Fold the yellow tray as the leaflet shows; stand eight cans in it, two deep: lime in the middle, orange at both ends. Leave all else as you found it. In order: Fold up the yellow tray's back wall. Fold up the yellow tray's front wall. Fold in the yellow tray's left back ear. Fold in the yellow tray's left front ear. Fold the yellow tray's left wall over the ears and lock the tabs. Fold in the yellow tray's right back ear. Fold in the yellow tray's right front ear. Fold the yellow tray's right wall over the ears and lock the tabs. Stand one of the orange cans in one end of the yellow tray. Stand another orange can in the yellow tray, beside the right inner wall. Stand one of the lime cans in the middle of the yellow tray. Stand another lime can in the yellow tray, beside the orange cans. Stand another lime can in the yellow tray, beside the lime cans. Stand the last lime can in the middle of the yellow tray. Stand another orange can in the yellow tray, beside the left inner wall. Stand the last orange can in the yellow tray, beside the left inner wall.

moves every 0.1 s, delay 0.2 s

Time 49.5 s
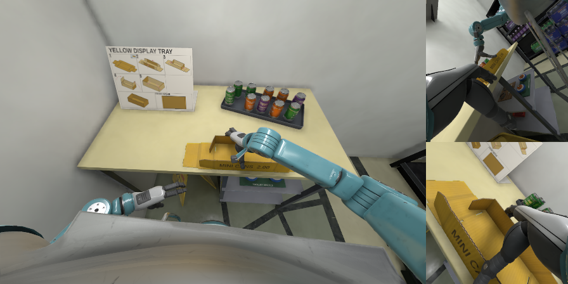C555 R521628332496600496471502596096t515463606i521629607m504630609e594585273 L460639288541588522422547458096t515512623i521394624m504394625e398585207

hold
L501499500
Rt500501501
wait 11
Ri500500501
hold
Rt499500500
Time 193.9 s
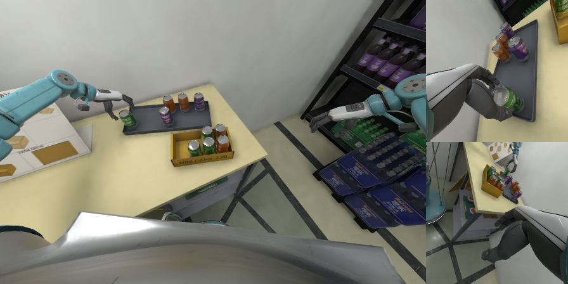C555 R607604340500600500406500534067t515506625i521588626m504588625e621560265 L396614375500600500437500423064t515492624i521415625m504414625e382552288

Lt501496500i500502500m500499500
Lt501486498i500508499m500501499
Lt502475495i499514497m501504498
Lt502475495i499516497m501506498
Lt503473494i499520496m501509498
L500498500m500509498e499495501
L500488500
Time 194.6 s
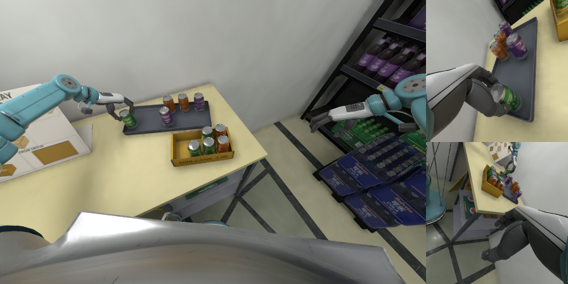C555 R607604340500600500406500534067t515506625i521588626m504588625e621560266 L396617375500600500437501423046t515484624i521422625m504423625e383554289

L500473500
L503457499500499500500
L506447498500498500500
L515447495500497500500
L526453492500496500500
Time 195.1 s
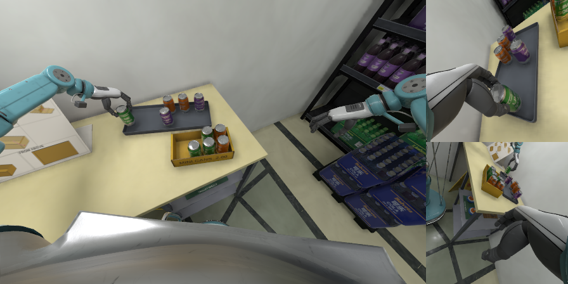C555 R607604340500600500406500534067t515506625i521588626m504588625e621560265 L396607375500600500437500422046t515484624i521423625m504424625e380549287

L537464488500496500500
L545475485500497499500
L551487483500497499500e497493497
L553495482499497500500
L554498482499497500500
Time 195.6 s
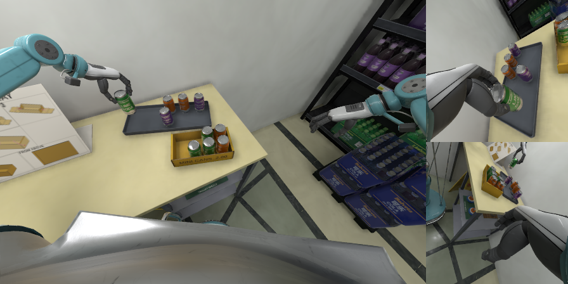C555 R607604340500600500406500534067t515506625i521588626m504588625e621560266 L411586370500600501442500419046t515484624i521423625m504424625e376541283

L554499482500498499500
L554499481500498499500
L553500481500497499500
L553500482500497499500
L553500482499497499500e521502524
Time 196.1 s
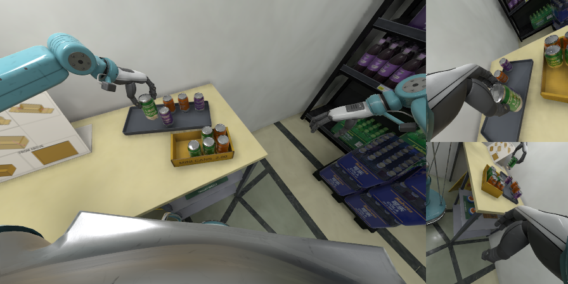C555 R607604340500600500406500534067t515506625i521588626m504588625e621560266 L439584360500600500446500416046t515484624i521423625m504424625e378541286

L553502482499497500500e524503526
L552507483500497500500e527507526
L546517485e527513522
L536524488500498499500e524515516
L522526492
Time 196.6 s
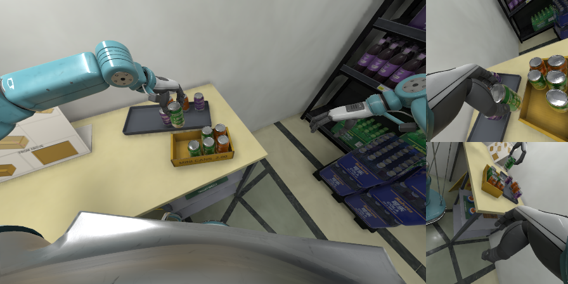C555 R607604339500600500406500534067t515506625i521588626m504588625e621560265 L467586351500600500451500413046t515484624i521423625m504424625e389543298

L510523496500500500500
L503514498
hold
hold
hold
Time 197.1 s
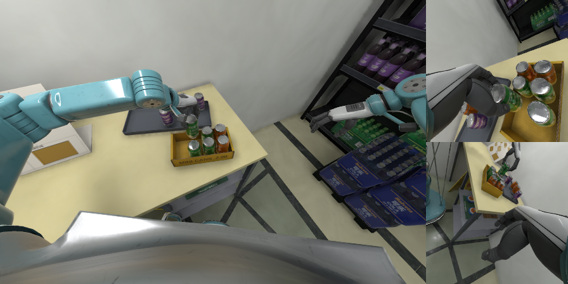C555 R607604340500600500406500534067t515506625i521588626m504588625e621560265 L478597347500600500452500412046t515484624i521423625m504424625e396550303

L499509500
L499519501
L499529501
L500533500
L500531499
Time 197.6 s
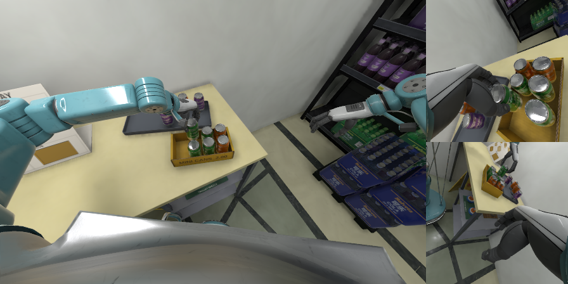C555 R607604340500600500406500534067t515506625i521588626m504588625e621560265 L478603347500600500452500412046t515484624i521423625m504424625e396552302

L501524500
L501517500
L500513499t501479496i499515497m501506499
Lt500493499i500505499m500502499
L500501500t500501500i500499500m500499500
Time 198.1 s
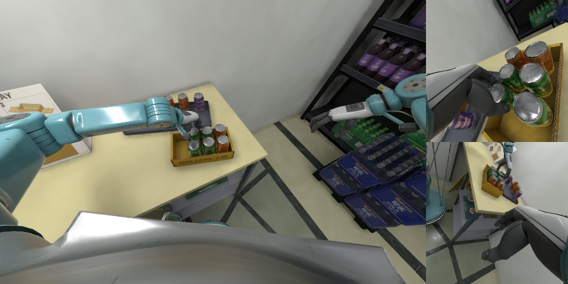C555 R607604340500600500406500534067t515506625i521588626m504588625e621560265 L478616347500600500452500412046t515484624i521423625m504424625e397559300

L500500500t500501500i500499500m500499500
L500499500t500502500i500498500m500498500
Lt500502500i500498500m500497500
Lt500505500i500494500m500494500
Lt500505500m500494500
Lt500503500
Li500499500
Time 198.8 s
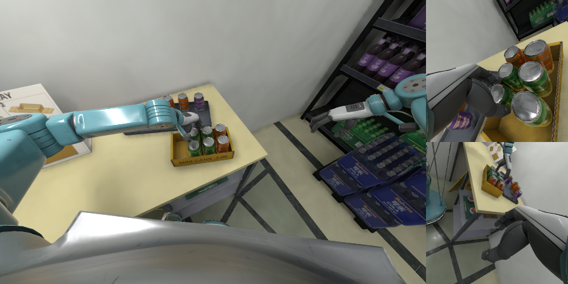C555 R607604340500600500406500534067t515506625i521588626m504588625e621560266 L478617347500600500452500412054t515488624i522419625m504420625e397560300

L500493500e499493502
L500481500
L498469503500499500500t500504500i500496500m500496500
L494460509500498500500
L487464520500495500500t500503500
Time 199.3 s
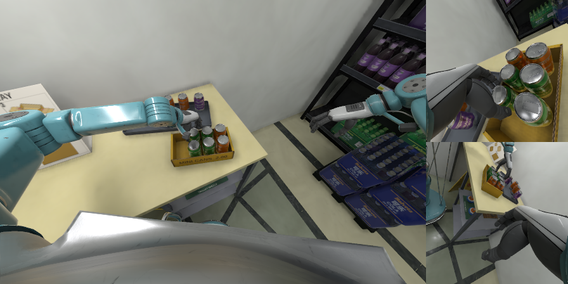C555 R607604340500600500406500534067t515506625i521588626m504588625e621560266 L478613347500600500452500412061t515491624i522415625m504416625e397558301

L478479535500491500500
L471493545500488500500
L469499548500487500500
L469500548500487500500e505494506
L469501547500487500500
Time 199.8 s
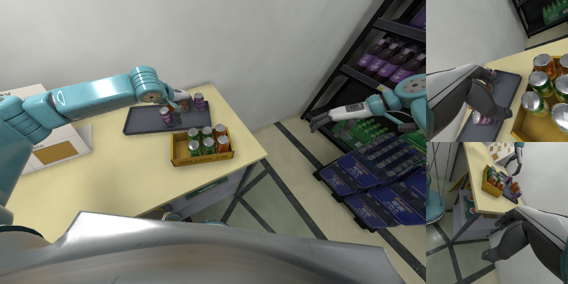C555 R607604340500600500406500534067t515506625i521588626m504588625e621560266 L469600361500600500463500407068t515494624i522412625m504412625e396551302

L469501547501487500500
L469501548501487500500
L469502548501487501500
L470505546501486501500
L476511538501488501500
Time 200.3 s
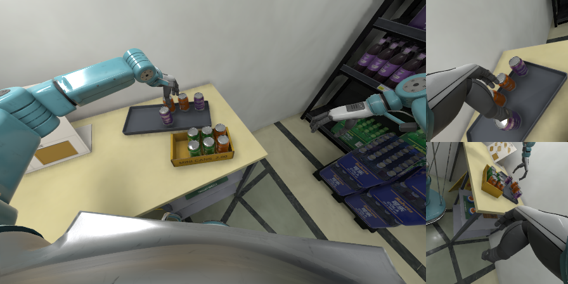C555 R607603339500600500406500534067t515506625i521588626m504588625e621560265 L453600386501600500486500401068t515494624i522412625m504412625e401549306

L485517524
L493517512501498500500
L497510504
hold
L500500500
